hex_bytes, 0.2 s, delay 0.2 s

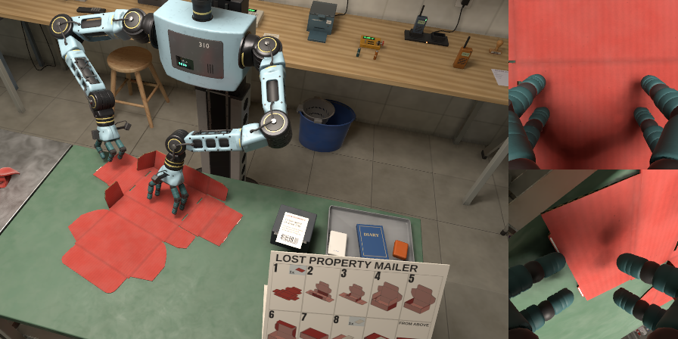R -469 1042 973, 8 88 -46, 69 -38 -61, 41, tips 19 -30 114, 19 27 111, -19 26 111, -19 -26 111. L -247 1038 792, -23 91 -35, -84 -1 54, 90, tips 19 53 131, 19 -53 131, -19 -54 130, -19 52 131. Base. Camera 1882, 3 74 67, 100 -5 0

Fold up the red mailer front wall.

8228437DE80AA4B88AAEF7F980C7F080080080080080080080080080080080080080080080033280080080080080080080080D80A800811800800800800
